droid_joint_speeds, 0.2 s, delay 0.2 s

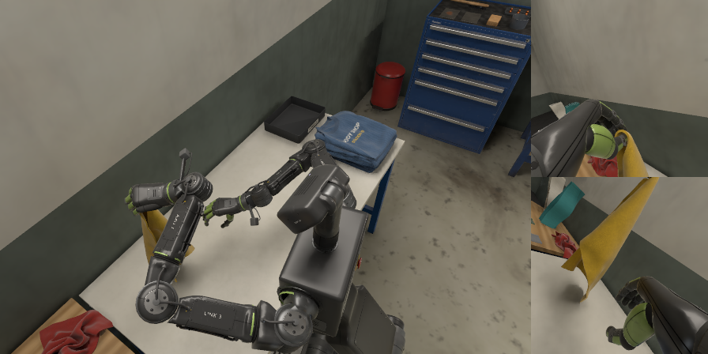R joints 60 60 -77 133 14 -50 66, 469 -119 183, 42 21 -88, 79 39 47, 46, tips 15 16 124, 21 77 125, 4 77 125, -13 78 122, -28 80 109. L joints 108 20 -73 101 36 -109 107, 564 67 498, 64 -10 -76, -64 -63 -45, 0, tips 17 -43 122, 21 -58 125, 4 -55 124, -13 -53 121, -28 -55 109. Torso joints 438. Base. Camera -85 532 1294, 31 -61 -73, -92 -39 -6

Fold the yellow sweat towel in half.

[0.01, 0.00, 0.00, 0.00, 0.02, 0.00, -0.01, 0.51, 0.000, 0.000, 0.000, 0.000, 0.000, 0.000, 0.000, 0.000, 0.000, 0.000, 0.000, 0.000, 0.000, 0.000, 0.000, 0.25, -0.12, -0.20, -0.17, 0.23, -0.09, 0.51, 1.00, 0.000, 0.000, 0.000, 0.000, 0.000, 0.000, 0.000, 0.000, 0.000, 0.000, 0.000, 0.000, 0.000, 0.000, 0.000, -0.005, 0.000, 0.000, 0.00]
